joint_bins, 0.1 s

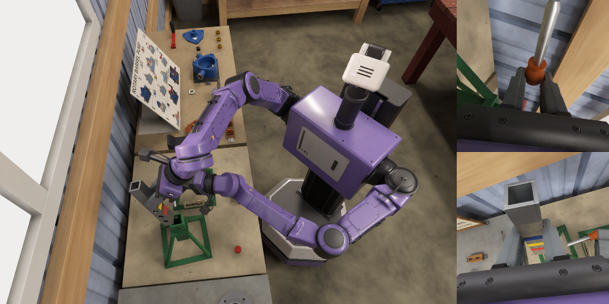R joints 138 5 48 47 83 97 42, 681 -167 379, 56 -32 -77, -63 -77 -14, 30. L joints 86 0 95 78 -143 -34 -18, 577 -270 196, 58 -78 -22, 20 -12 97, 25. Torso joints 605. Base. Camera 743 238 1114, -35 -43 -83, -75 66 -3

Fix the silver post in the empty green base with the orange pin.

128 123 125 130 125 130 119 53 128 130 127 129 129 130 127 0 128 128 128 128
